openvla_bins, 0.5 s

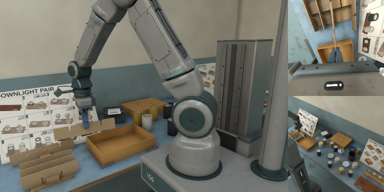R -236 117 814, 2 97 26, -45 -22 87, 2. Base. Camera 469, -3 -96 -27

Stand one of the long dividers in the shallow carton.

215 108 147 129 144 132 0 128 128 128
